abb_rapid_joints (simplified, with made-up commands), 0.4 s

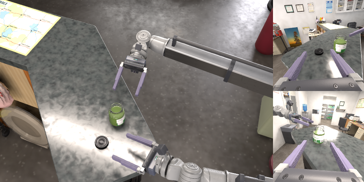R joints 5 219 238 76 -98 88, 891 -10 1145, -6 97 -23, 100 6 0, 80. L joints 8 66 68 53 -21 125, 809 215 1150, 97 -14 -21, -14 -99 0, 80. Torso joints 712. Camera 637 576 2016, 20 -55 -81, -93 -36 2
T_ROB_R: MoveAbsJ [4.8,219.4,237.6,76.4,-98.0,88.1], v10, fine, tool0;
T_ROB_R: g_MoveTo 79.5;
T_ROB_L: MoveAbsJ [8.4,65.7,68.1,52.7,-20.7,125.4], v10, fine, tool0;
T_ROB_L: g_MoveTo 80.0;
Set_torso [711.8];

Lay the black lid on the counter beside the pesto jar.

T_ROB_L: MoveAbsJ [8.7,62.4,64.9,54.3,-20.6,123.7], v40, fine, tool0;
